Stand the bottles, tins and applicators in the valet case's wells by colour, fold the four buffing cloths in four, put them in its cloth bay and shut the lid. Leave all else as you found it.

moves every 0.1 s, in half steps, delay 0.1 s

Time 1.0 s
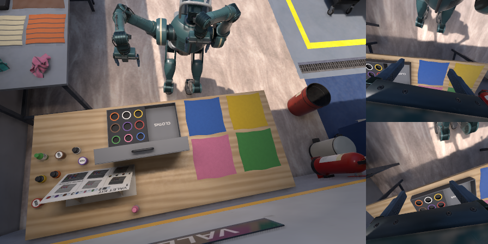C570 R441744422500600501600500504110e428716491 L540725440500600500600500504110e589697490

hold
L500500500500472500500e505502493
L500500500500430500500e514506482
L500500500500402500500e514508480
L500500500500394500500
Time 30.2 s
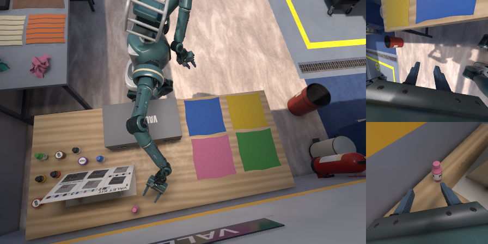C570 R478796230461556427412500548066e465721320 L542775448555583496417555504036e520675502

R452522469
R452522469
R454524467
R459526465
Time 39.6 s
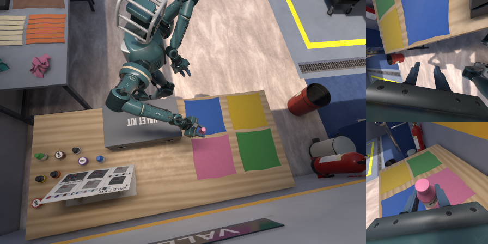C570 R549756319581556482478500402038e440688338 L530775427551583480421555528036e525675484

B487501424
B487501421
B486501418
B486501416
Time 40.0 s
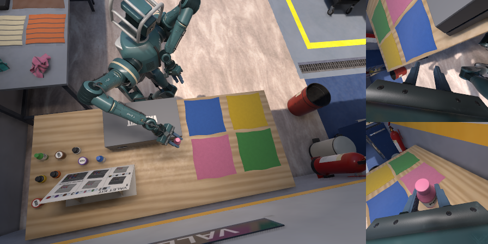C570 R510756304575556464457500410038e408688348 L517775413546583469430555545036e525675470

B486501415
B486501415
B485501414
B486501415
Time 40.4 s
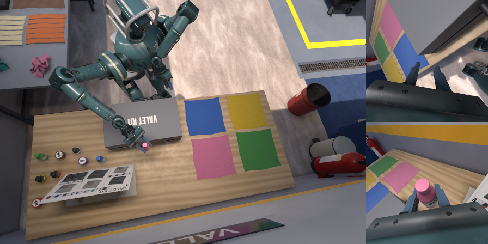C570 R466756298563556446435500424038e378688366 L499775401536583458443555561036e521675455

B486501418
B487501421
B487501424
B488501427
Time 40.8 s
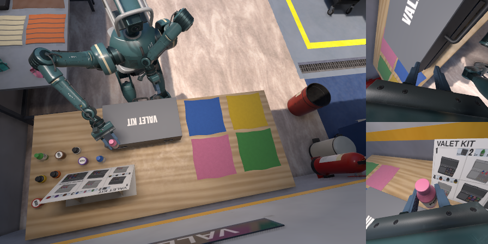C570 R423756302549556433419500441038e354688389 L480775395526583451459555573036e514675442

B489501432
B490501438
B490501444
B491500451
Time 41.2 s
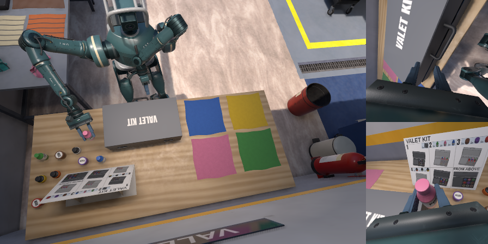C570 R392756313536556425410500457038e340688411 L465775393516583447473555579036e507675433

B493500458
B494500465
B495500472
B497500480
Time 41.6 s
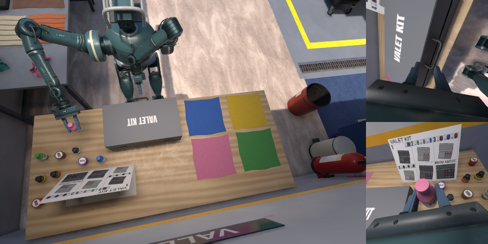C570 R374756322527556421406500467038e333688425 L456775394510583446482555581036e502675429

B498500488
hold
hold
hold
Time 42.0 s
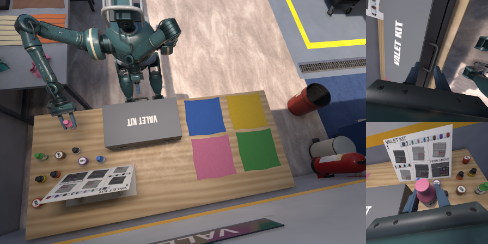C570 R371756324525556421405500469038e332688427 L454775394509583445484555582036e501675428

hold
hold
L502510500
L504524498
L505540495
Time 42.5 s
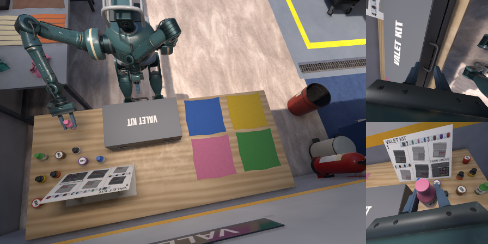C570 R371756324525556421405500469038e332688427 L454777394509583445484555582036e500676426

L507548495500502498500
L509552493
L509552489
L506550481e476528471
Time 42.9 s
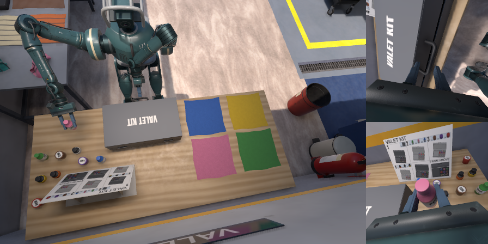C570 R371756324525556421405500469038e332688427 L456787393509583446485555582036e495681420

L505544477
L506534479
L504522485e505524475
L501510494e508516483
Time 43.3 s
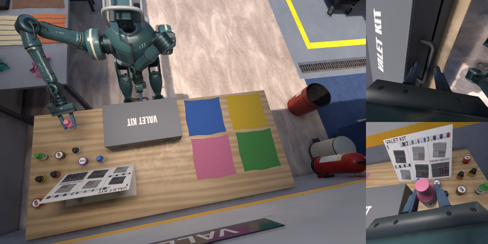C570 R371756324525556421405500469038e332688427 L457795389509583446485555582036e493687415

L500504498
hold
L502502498502500500495
hold
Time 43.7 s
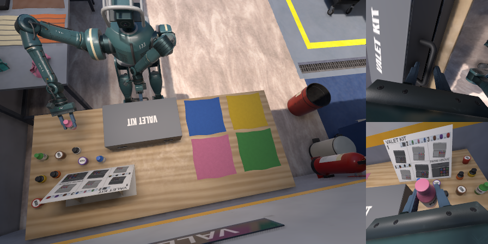C570 R371756324525556421405500469038e332688427 L457796388509583445485555582036e493687414

L500502498500500500495
L500500500500500500495
L500498500500500500495
L500498500500500500495
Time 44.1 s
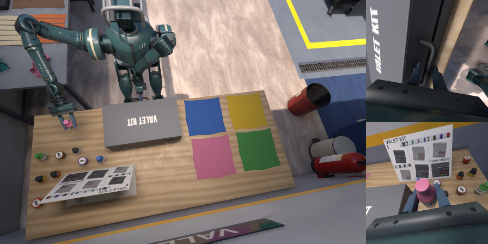C570 R371756324525556421405500469038e332688427 L457796388509584446485555582023e493687414

L500500500500500500495
L500500500500500500495
L500500500500500500495
hold
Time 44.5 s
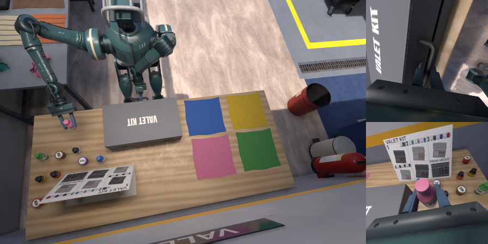C570 R371756324525556421405500469038e332688427 L457796388509584446485555582013e493687414

L500500498500500500496
hold
L500498498500500500497
L500498498500500500497
L500500498500500498497
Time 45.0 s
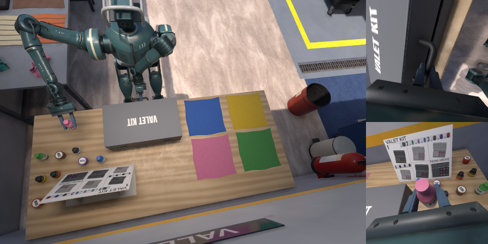C570 R371756324525556421405500469038e332688427 L457796388509584446485555582012e494687414

L500500498500500498497
L500500498500500500504
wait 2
L500488496498502500500
L501476494
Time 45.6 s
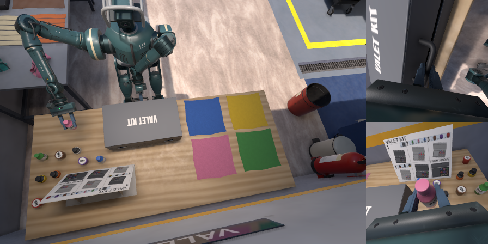C570 R371756324525556421405500469038e332688427 L457796388510584446485555582012e494687414

L501462490496502500500
L502450486
L504438481494502501500e533464538
L505428475492504503500e540462546
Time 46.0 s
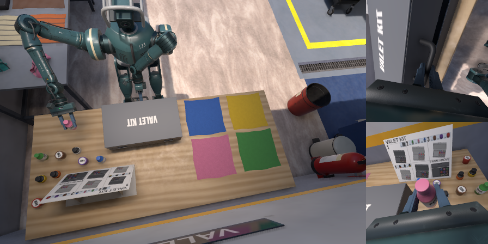C570 R371756324525556421405500469038e332688427 L457788387509583445485555582012e499682419

L506420467492504501500e546466547
L508416463492504501500e549472542
L509416457492504501500e547478539
L510420452492504501500e544484533
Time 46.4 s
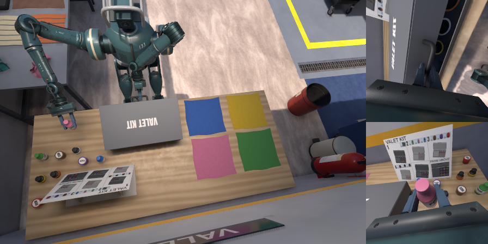C570 R371756323525556421405500469038e332688427 L458772380506581442485559580012e509676428

L512422446492502501500
L513424444492502501500
L515428440492504503500
L516434436492504503500
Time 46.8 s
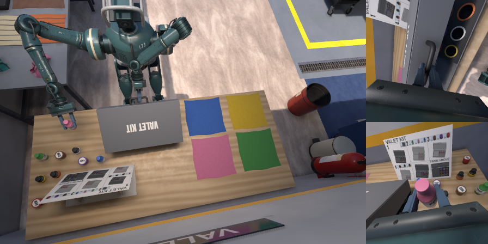C570 R371756323525556421405500469038e332688427 L460756369504578438486562577012e517675431

L516438432492502501500
L518442429492502501500e511506495
L519446425492502501500e507508491
L519450421492502501500
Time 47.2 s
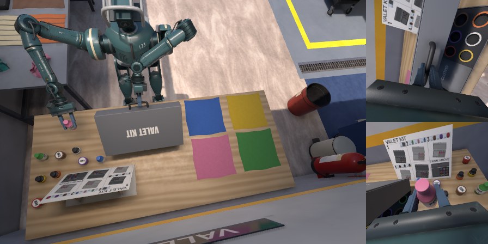C570 R371756324525556421405500469038e332688427 L462744354501576434487565575012e521677430

L521456419
L520460417494500501500
L522466415492502501500
L522472415490502503500
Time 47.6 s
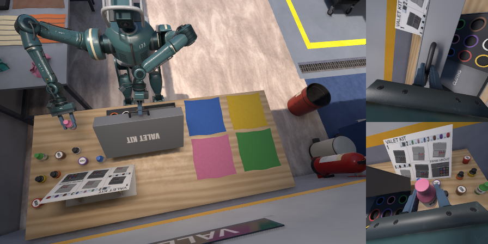C570 R371756324525556421405500469038e332688427 L465735337499573432487567573012e521682424

L522478413
L524482411492500501500
L523488409492500501500
L524494411492500501500e475536459
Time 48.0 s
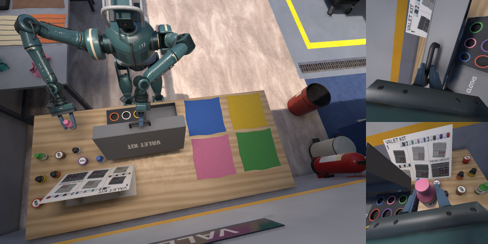C570 R371756323525556421405500469038e332688427 L468731319496570429488571570012e519690415

L522500415492500503500e471538461
L521504421e471542463
L519508427494498501500
L518510435494498501500
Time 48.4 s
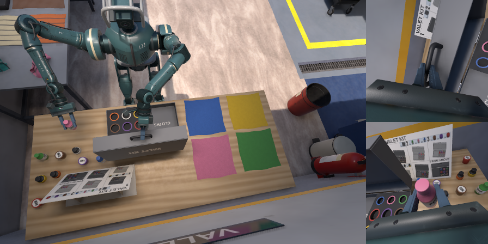C570 R371756324525556421405500469038e332688427 L471732302493567426489573568012e513699406

L518510446494498501500
L515508458
L513506470496498502500
L512504480
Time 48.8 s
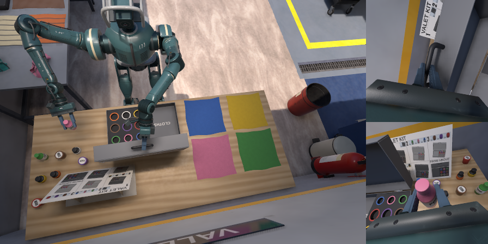C570 R371756323525556421405500469038e332688427 L473734292493565425489575566012e507706401

L509502489
hold
hold
L508500499
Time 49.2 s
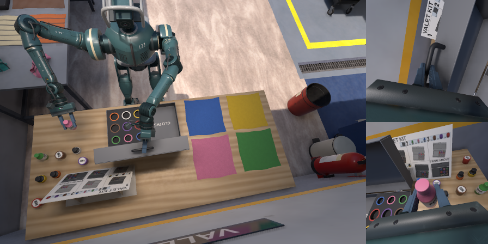C570 R371756323525556421405500469038e332688427 L473734290492565424489575565012e506707401

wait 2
L504500500500498500524
L500500502500500500500
hold
L498496502
L499490510
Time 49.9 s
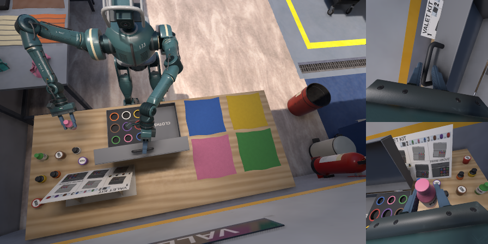C570 R371756324525556421405500469038e332688427 L474734290492565424489575565034e507707401

L500482520
L504470536
L508464547
L517466556
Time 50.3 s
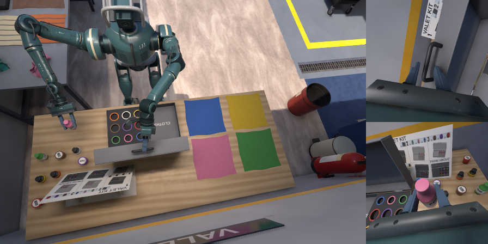C570 R371756323525556421405500469038e332688427 L474729296492565424489575565036e513700406

L527474561
L541482570500500500500
L549484577
L552486580
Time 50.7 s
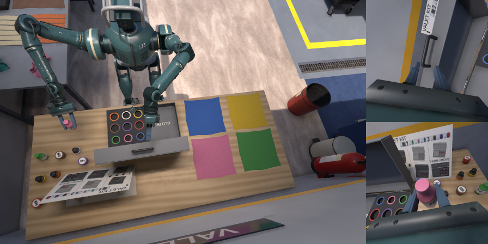C570 R371756323526556421405500469038e332688427 L481724309492564424489575565036e527692417

L552488580e567474571
L552488582
L554488582
L554488582
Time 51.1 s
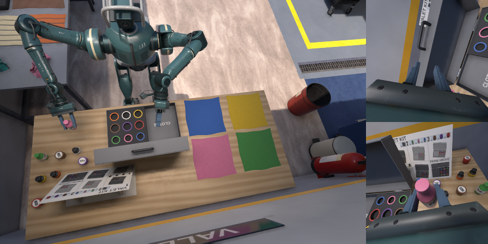C570 R371756323526556421405500469038e332688427 L492721327492564424489575565036e541688432

L549490575
L532494547
L512498517
hold
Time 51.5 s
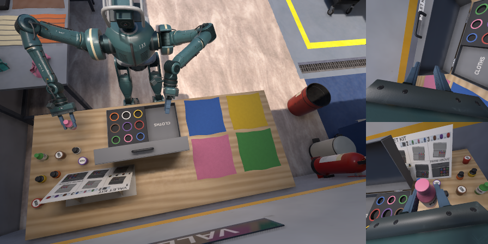C570 R371756324525556421405500469038e332688427 L500719339491564424489575565036e550689441

hold
hold
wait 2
L502502500
hold
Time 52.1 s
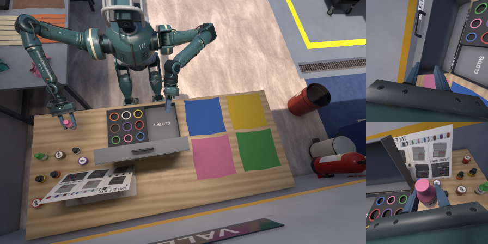C570 R371756323525556421405500469038e332688427 L500720339492565424489575565036e549689441

hold
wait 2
L498500500500500502500
L490500501501502506500e498496502
L480502502502502514500e500498502
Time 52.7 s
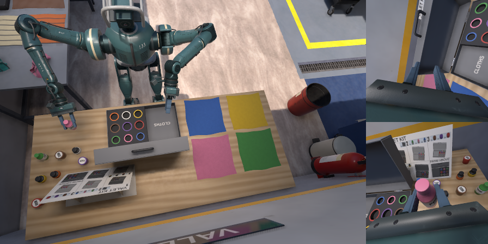C570 R371756324525556421405500469038e332688427 L500720339491565424488575565036e549689441

L470502506503504522500e504504502
L461502509504504530500e508508501
L453498510505506538500e510510501
L445494513505506546500e512512501
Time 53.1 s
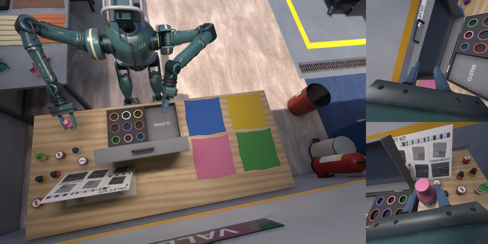C570 R371756324525556421405500469038e332688427 L493720341478564426477570567036e551690441

L439486515506504554500e514514502
L438476518507504562500e514516502
L438466518510504569500e516518502
L444454517511502575500e516520502
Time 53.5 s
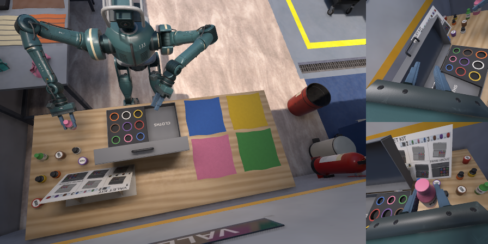C570 R371756324525556421405500469038e332688427 L480716344451553430453552572036e553693442

L452442516514498581500e518522502
L463430512516496587500e520524502
L479422509519492590500e520524502
L500418500521488594500e521526504
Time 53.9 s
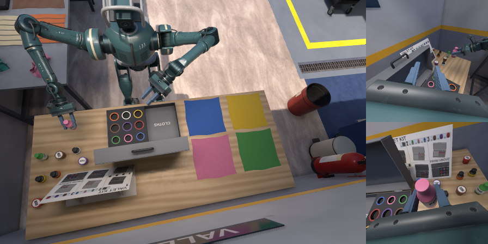C570 R371756324525556421405500469038e332688427 L471703347430523433433508573036e557698442

L521418493526486598500e521528506
L546424484528482599500
L570436478532478601500
L587456473534476601500e521532508
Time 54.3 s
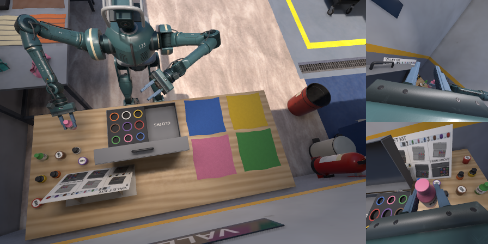C570 R371756324525556421405500469038e332688427 L478687344435488425441446560036e561703444

L605478469538472602500e521534508
L619508466542468600500e519532510
L625536469546464595500e518528512
L622566479549462593500e518530512
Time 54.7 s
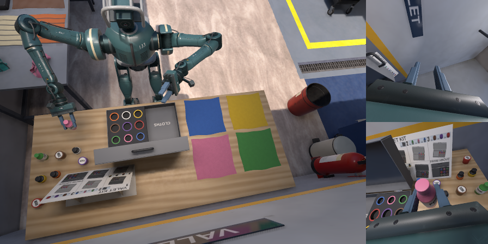C570 R371756324525556421405500469038e332688427 L500685338469476408488405528036e565709446

L618596490553460588500e518528514
L609618503554458584500e516526514
L595632519558458578500e514526514
L577642537559458572500
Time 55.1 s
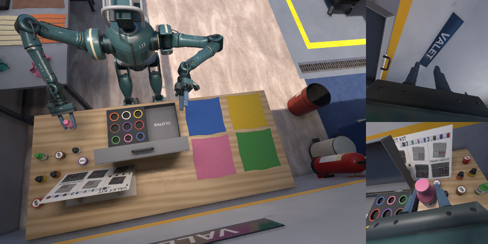C570 R371756323525556421405500469038e332688427 L524706337506507400546411496036e569716449

L563646555560458565500
L549646569560458561500
L534642583559458557500
L523632590559460551500
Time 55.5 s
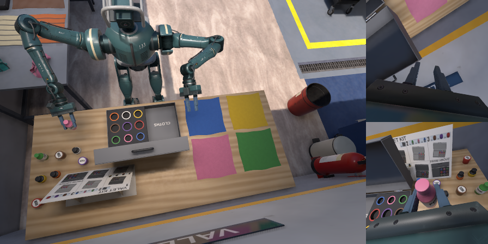C570 R371756324525556421405500469038e332688427 L537737350520554418584447486036e572721453

L512616597558462545500e506512517
L502598600555464540500e506508519
L496580599550468534500
L491568594548472531500
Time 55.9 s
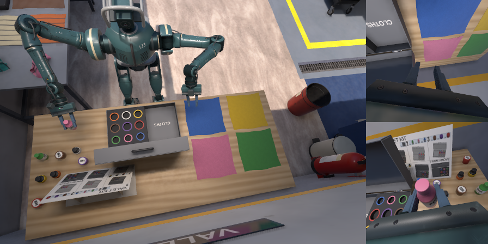C570 R371756323525556421405500469038e332688427 L539759371516587453598480497036e573724458

L488554588545476525500
L487538580541480519500
L486528570534484516500
L489520558528486513500
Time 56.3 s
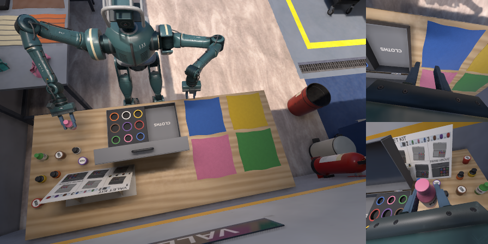C570 R371756324525556421405500469038e332688427 L536769389506598484599495510036e574727460

L491514545521490510500
L494508533517494506500
L494504521511496505500
L497502508
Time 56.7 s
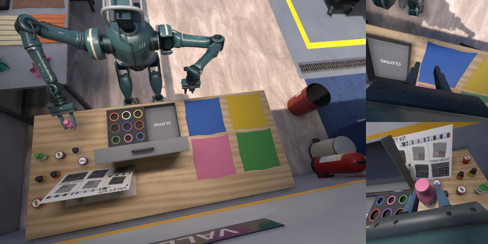C570 R371756324525556421405500469038e332688427 L535772398501600499599500516036e575728462

hold
L500500500502500500500
hold
L502500500500500500500
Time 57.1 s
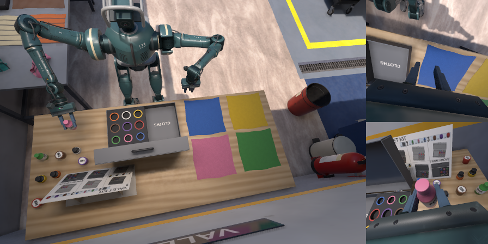C570 R371756324525556421405500469038e332688427 L534772399500600500599500517036e574728461

hold
R494498501500502500500 L500500500
R482496500500506500500
R470492502500512500500
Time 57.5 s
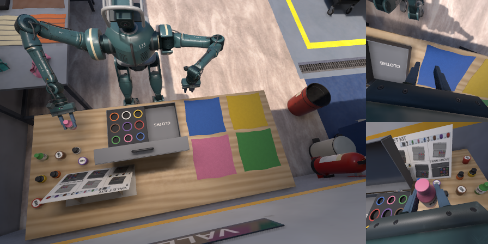C570 R370756324525556421405500470038e332688428 L535772399500600500599500517036e575728462

R458490503500518500500
R448492506500522500500
R445496509500524500500e481512524
R447500510500526500500e472524521
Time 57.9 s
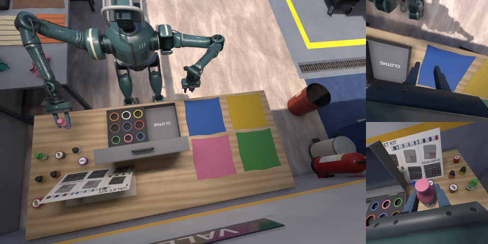C570 R361754324514556418401500483038e330688432 L535772399500600500599500517036e575728462

R455506509500524500500e466534516
R465510508500520500500e463544512
R475512507500518500500e461554507
R484512504500516500500e460560503
